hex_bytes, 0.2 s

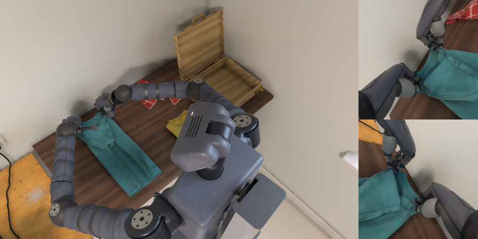R -308 1203 857, -5 100 6, -96 -6 29, 0, tips 14 42 124, 21 51 126, 2 49 125, -12 46 121, -28 49 109. L -408 1202 751, -5 100 6, 18 7 -98, 0, tips 15 -45 124, 23 -55 127, 5 -44 123, -13 -47 121, -28 -49 109. Base. Camera 1266, 3 82 57, 100 -4 0

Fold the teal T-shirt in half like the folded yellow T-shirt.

82B7AB7577AD7D3804FFF80080080080080080080080080080080080080080080082E8427578497BF801FFF800800800800800800800800800800800800800800800800800800
